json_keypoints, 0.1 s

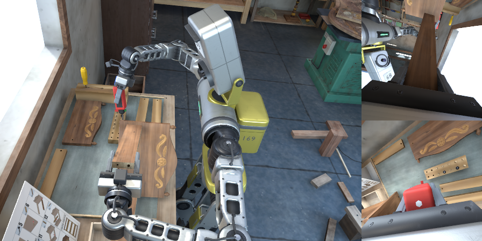R 434 -248 253, 24 24 -94, -15 -95 -28, 42. L 351 264 454, -1 -100 4, 100 -1 0, 60. Base. Camera 282 883 1166, -9 -74 -67, -99 2 11
{"right": {"points": [405.2, -277.2, 366.2, 438.2, -218.6, 262.1, 429.1, -277.2, 244.6]}, "left": {"points": [352.4, 383.4, 449.1, 390.7, 263.0, 454.2, 310.8, 264.1, 454.2]}, "base": [0.0, 0.0, 0.000]}

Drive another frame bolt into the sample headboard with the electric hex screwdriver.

{"right": {"points": [406.4, -305.7, 348.5, 430.8, -228.6, 256.1, 415.8, -271.4, 231.0]}, "left": {"points": [352.2, 383.6, 449.5, 385.8, 263.3, 454.0, 315.9, 264.1, 453.9]}, "base": [-0.1, -0.1, 0.000]}
